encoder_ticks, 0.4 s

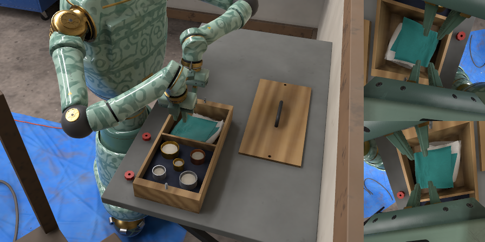R joints 68 40 -61 114 123 -118 -3, 418 -128 102, -10 24 -97, 93 36 0, 20. L joints 93 14 -93 110 104 -90 56, 392 -51 102, 9 -23 -97, -93 -36 0, 20. Torso joints 313. Base. Camera 1018 -845 952, -47 57 -68, 78 63 -1
2823,2499,1353,3348,3445,705,2017,20,3108,2202,992,3305,3226,1027,2684,20,313,0,0,2048

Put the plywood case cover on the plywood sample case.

2822,2500,1354,3350,3444,705,2017,20,3109,2201,991,3305,3227,1027,2685,20,313,-12,-10,1984
